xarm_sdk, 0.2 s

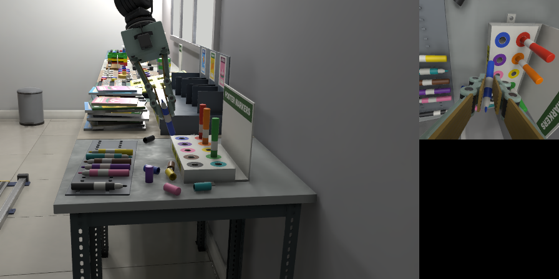R 920 -198 137, 25 -42 -87, 95 -4 30, 16. Base. Camera 823 -1379 388, 18 94 -27, 98 -18 4
arm.set_servo_cartesian([919.8, -197.6, 137.1, 161.2, 23.0, 79.8])
arm.set_gripper_position(79)
base.move(0.0, 0.0, 0.0)

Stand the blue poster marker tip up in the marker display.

arm.set_servo_cartesian([935.2, -174.3, 134.1, 163.8, 29.9, 87.4])
arm.set_gripper_position(0)
base.move(0.0, -0.1, 0.0)
